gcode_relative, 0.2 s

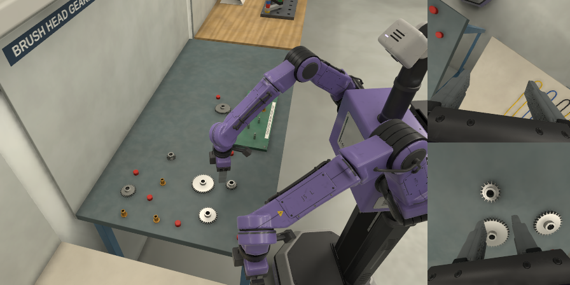R 551 -78 94, 3 0 -100, -5 100 -1, 44. L 514 365 240, 0 0 -100, -7 100 0, 94. Base. Camera 618 713 1063, -4 -70 -71, -100 6 -1

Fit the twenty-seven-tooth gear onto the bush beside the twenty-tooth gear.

T1 G91 G1 X21.7 Y42.7 Z-2.1 A-0.4 B-0.2 C1.9 S44.3
